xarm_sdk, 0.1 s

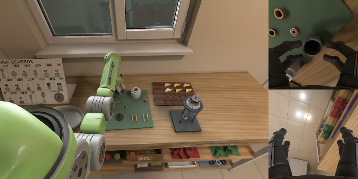R 473 -425 185, 0 0 -100, 64 77 0, 126, tips 18 -74 147, 18 74 147, -18 74 147, -18 -74 147. L 590 431 54, 0 0 -100, 35 94 0, 49, tips 19 33 130, 18 -32 131, -18 -32 131, -18 32 131. Base. Head 28 46. Camera 105 38 703, 61 33 -72, 47 -88 0
right.set_servo_cartesian([473.3, -425.1, 185.4, 180.0, 0.1, 140.1])
right.set_gripper_position(850)
right.move_thumb(18.4, -73.8, 146.7)
right.move_index(18.4, 73.7, 146.7)
right.move_middle(-18.4, 73.7, 146.7)
right.move_ring(-18.4, -73.7, 146.7)
left.set_servo_cartesian([590.3, 431.4, 54.1, -180.0, 0.3, 159.4])
left.set_gripper_position(327)
left.move_thumb(18.8, 32.6, 130.4)
left.move_index(18.4, -31.9, 130.9)
left.move_middle(-18.4, -32.0, 130.9)
left.move_ring(-18.4, 32.2, 130.5)
base.move(0.0, 0.0, 0.0)
head.move(28.0, 45.8)

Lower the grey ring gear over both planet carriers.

right.set_servo_cartesian([473.4, -425.0, 185.4, 180.0, 0.0, 140.1])
left.set_servo_cartesian([590.6, 431.2, 51.2, -180.0, 0.3, 159.4])
left.set_gripper_position(324)
left.move_thumb(18.8, 32.5, 130.4)
left.move_index(18.4, -32.0, 130.8)
left.move_middle(-18.4, -32.2, 131.0)
left.move_ring(-18.4, 32.3, 130.4)
base.move(0.1, 0.0, 0.0)
